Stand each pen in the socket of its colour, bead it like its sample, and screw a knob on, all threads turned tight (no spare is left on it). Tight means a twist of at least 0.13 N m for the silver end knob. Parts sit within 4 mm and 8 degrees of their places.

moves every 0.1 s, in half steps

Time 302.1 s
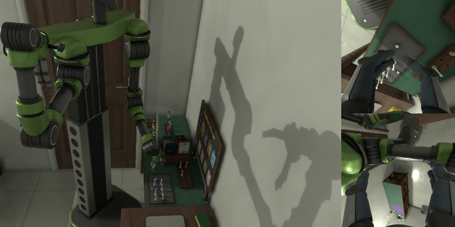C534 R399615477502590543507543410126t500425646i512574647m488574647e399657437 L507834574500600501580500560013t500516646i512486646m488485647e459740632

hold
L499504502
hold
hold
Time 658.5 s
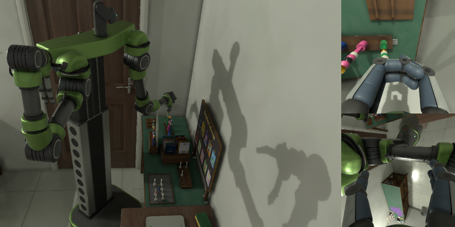C534 R399631478502590543507543410126t500425646i512574647m488574647e399674437 L524825736500598520496480598000t500511646i512524593m488524593e476754640

L502508494
L505506493
L504502495m500500501
L503494497
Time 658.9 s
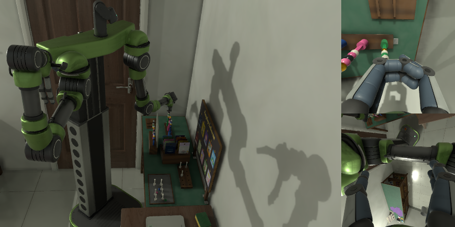C534 R399631477502590543507543410126t500425646i512574647m488574647e399674437 L525825735499598520494480598000t500510646i512524593m488524594e477754640

L502478501
L499462502
L499450502
L497448501
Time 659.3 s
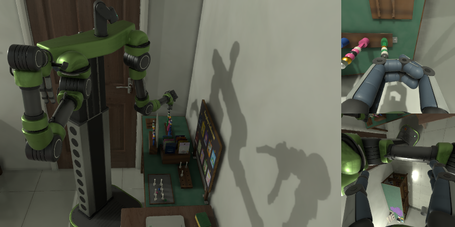C534 R400631478502590543507543410126t500425646i512574647m488574647e399674437 L525819735499598521495479598000t500510646i512524594m488523595e476754638

L498460499
hold
hold
hold
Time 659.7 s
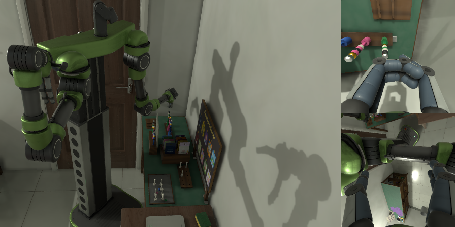C534 R399631478502590543507543410126t500425646i512574647m488574647e399674437 L525815735499598521495479598000t500510646i512524594m488523595e475754638

hold
hold
L496504505499484502500
L492508503499466502500
L487514501499432502500
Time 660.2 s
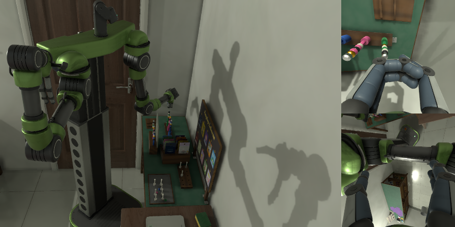C534 R399631478502590543507543410126t500425646i512574647m488574647e399674437 L524816735497598520485480597000t500510646i512524594m488523595e477754639

L480520496500404500500
L477524492500384500500
L477524488502376501500
L478524484502372501500
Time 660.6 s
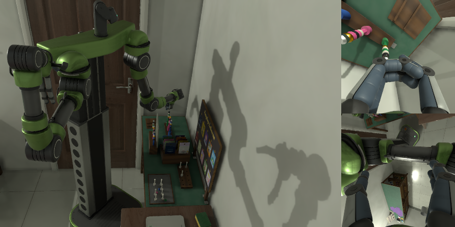C534 R400631478502590543507543410126t500425646i512574647m488574647e399674437 L521820733486598515433480571000t500510646i512524594m488523595e485751647

L482522481501374503500
L486518483499394502500
L489512484499420502500
L493512491497450501500
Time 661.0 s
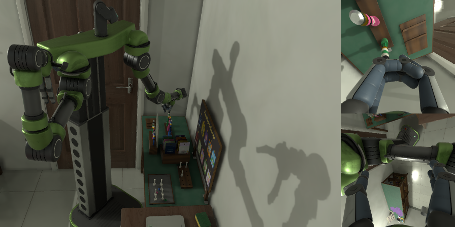C534 R400631478502590543507543410126t500425646i512574647m488574647e399674437 L519823731481598506406480528000t500510646i512524594m488523595e495743659

L496512494
L495516496
L493516495
L490520493500500500500
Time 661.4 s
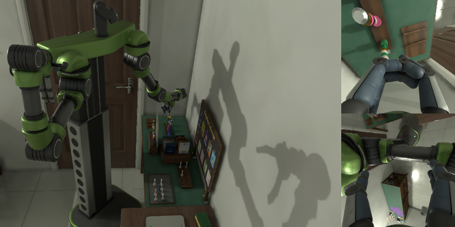C534 R400631478502590543507543410126t500425646i512574647m488574647e399674437 L518825730480598503404479518000t500510646i512524594m488523595e497741663

L486522492
L485530489
L485536489
L487538490
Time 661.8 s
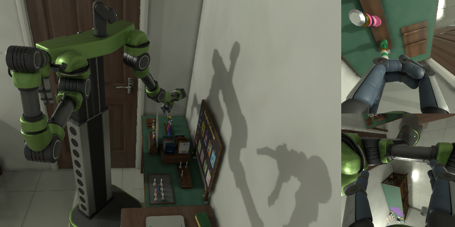C534 R399631477502590543507543410126t500425646i512574647m488574647e399674437 L518825729481598505403481517000t500510646i512524593m488524594e496741662

L486540492498508504500
L488540502498546506500
L492540514498592506500
L498540521499628506500
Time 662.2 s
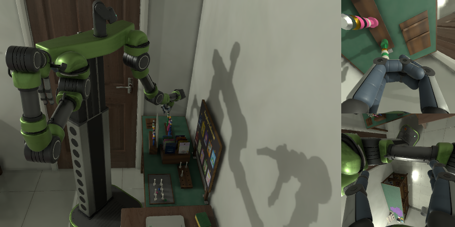C534 R399631477502590543507543410126t500425646i512574647m488574647e399674437 L518825731485599509411483542000t500511646i512524593m488525593e493744658

L504540526501646509500
L511540524502654510500
L517540520505652509500
L519540512506640507500
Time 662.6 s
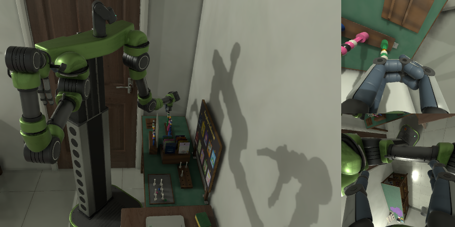C534 R399631476502590543507543410126t500425646i512574647m488574647e400674437 L522825735496599517468483593000t500511646i512524593m488525593e482752646

L518540508507624505500
L516540503507606505500
L510538502509576504500
L499538502
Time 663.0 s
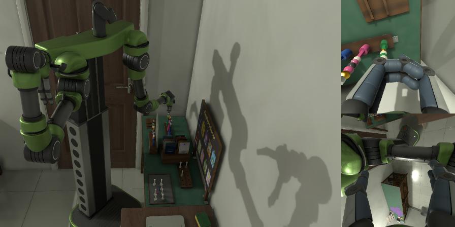C534 R399631477502590543507543410126t500425646i512574647m488574647e400674437 L526825736505598517521482596000t500511646i512524594m488525593e476754641

L491536501508510501500
L487534501506486501500
L485528500504470502500
L484522502504462502500
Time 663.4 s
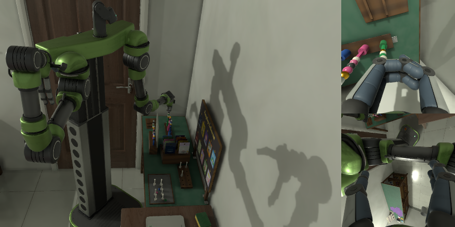C534 R399631477502590543507543410126t500425646i512574647m488574647e400674437 L526825737504598519518481597000t500511646i512524594m488525593e476754640

L486516503504460502500
L486510503506462501500
L492508499504472500500
L495508496
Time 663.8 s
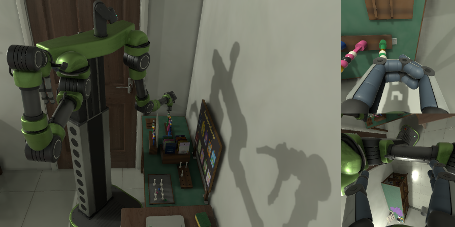C534 R399631478502590543507543410126t500425646i512574647m488574647e400674437 L524825737500598519497481598000t500510646i512524593m488524594e477754641

L499508491
L502506490
L504502491
L502494494
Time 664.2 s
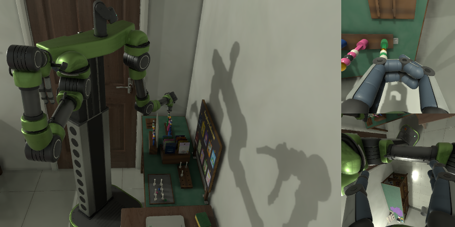C534 R399631477502590543507543410126t500425646i512574647m488574647e399674437 L525825735499598520495480598000t500510646i512524594m488524594e477754640

L501480498
L499462502
L499450502
L497446501
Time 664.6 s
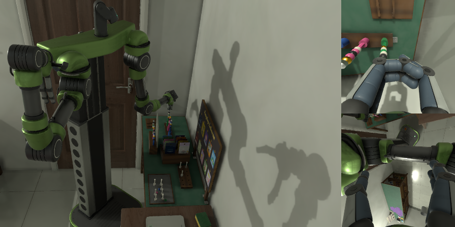C534 R400631478502590543507543410126t500425646i512574647m488574647e399674437 L525819735499598520495480598000t500510646i512524594m488523595e476754639

L497458501
hold
hold
hold
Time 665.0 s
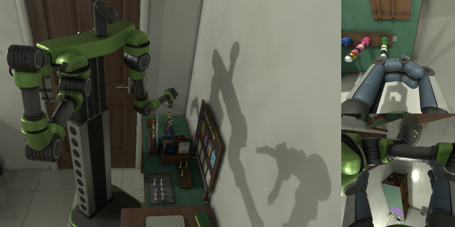C534 R399631478502590543507543410126t500425646i512574647m488574647e399674437 L525815735499598521495479598000t500510646i512524594m488523595e476754638

hold
hold
L496504498500484500500
L493508495500464500500
L488516493500432500500
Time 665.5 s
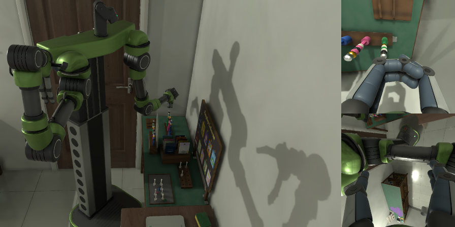C534 R399631478502590543507543410126t500425646i512574647m488574647e399674437 L525816735498598520489480597000t500510646i512524594m488523595e476754638

L482520492500404500500
L476524490499384502500
L477524488501374503500
L478524484501370503500
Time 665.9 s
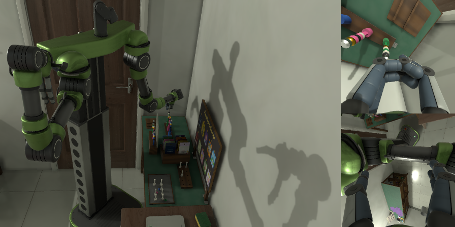C534 R400631478502590543507543410126t500425646i512574647m488574647e399674437 L522819733488598515439480577000t500510646i512524594m488523595e485751646

L482522481501374503500
L486518481499394502500
L489514484499420502500
L493512491499450502500
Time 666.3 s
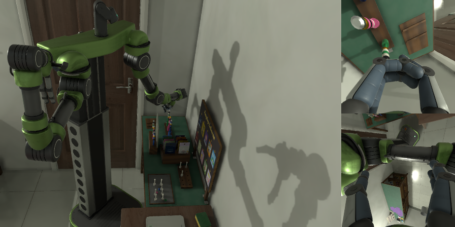C534 R400631478502590543507543410126t500425646i512574647m488574647e399674437 L519823730480598506406479528000t500510646i512524594m488523595e495743659

L495514496
L497516497
L499516497
L498520495
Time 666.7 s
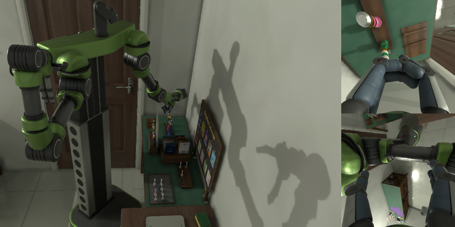C534 R400631478502590543507543410126t500425646i512574647m488574647e399674437 L519825729479598504404479517000t500510646i512524594m488523595e497741662

L499524493498500499500
L497530492
L495536491
L492538492
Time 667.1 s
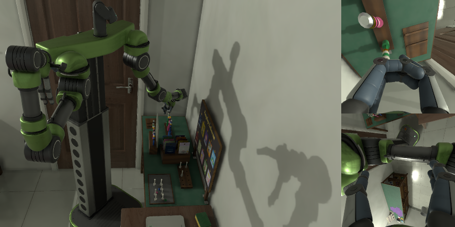C534 R399631477502590543507543410126t500425646i512574647m488574647e399674437 L519825729481598504403481517000t500510646i512524593m488524594e497740663

L492540492498508504500
L492540499498542506500
L492540508499582506500
L494540513499614506500
